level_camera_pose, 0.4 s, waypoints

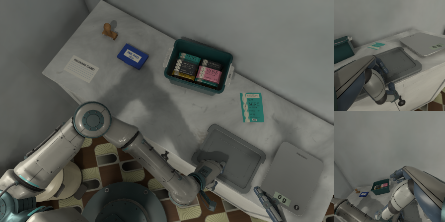R 161 603 -47, -59 54 59, 64 -13 76, 93, tips 15 -10 122, 21 103 119, 4 105 123, -13 105 119, -28 101 98. L 187 993 39, 38 91 -19, -52 4 -85, 13, tips 18 -25 105, 17 -71 105, 7 -36 87, -8 -31 78, -19 -32 70. Camera 1010, 0 96 28, 100 0 0
R540651238441554559564487576093t500500500i500500500m500500500r500500500l500500500 L547748260538591481448504415013t500500500i500500500m500500500r500500500l500500500

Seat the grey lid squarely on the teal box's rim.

L547749260538590481448504415013r500500499l501499500
